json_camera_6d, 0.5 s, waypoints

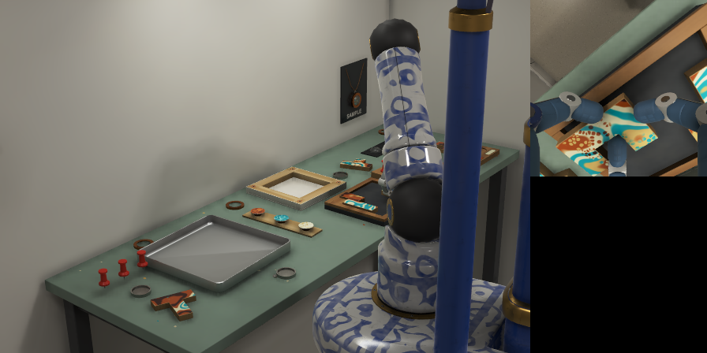R 319 40 1958, 0 94 35, -95 -11 30, 32, tips 0 -24 132, 20 12 133, -22 11 133. Base. Camera 804, -3 -93 -37
{"arm": {"position": [0.319, 0.040, 1.958], "rotation": [-0.317, 0.336, -0.887, -0.948, -0.109, 0.297], "gripper": 0.032, "thumb": [0.000, -0.024, 0.132], "index": [0.020, 0.012, 0.133], "middle": [-0.022, 0.011, 0.133]}, "base": [0.000, 0.000, 0.000]}

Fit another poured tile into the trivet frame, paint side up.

{"arm": {"position": [0.322, 0.052, 1.963], "rotation": [-0.318, 0.295, -0.901, -0.948, -0.093, 0.304], "gripper": 0.016, "thumb": [0.000, -0.022, 0.131], "index": [0.016, 0.009, 0.131], "middle": [-0.015, 0.009, 0.131]}, "base": [0.000, 0.001, 0.000]}
